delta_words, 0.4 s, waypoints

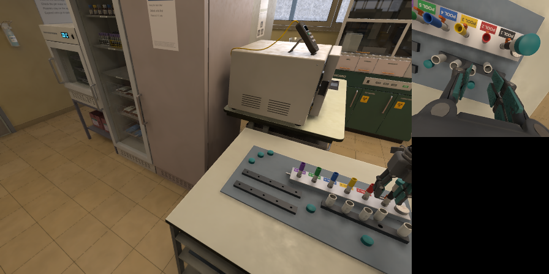R 605 510 424, 0 100 1, 87 0 -49, 44. Base. Camera 671, 0 56 83, 100 0 0

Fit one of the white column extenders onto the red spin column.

R right 61 down 47 near 64 tipnear 1 B500500500
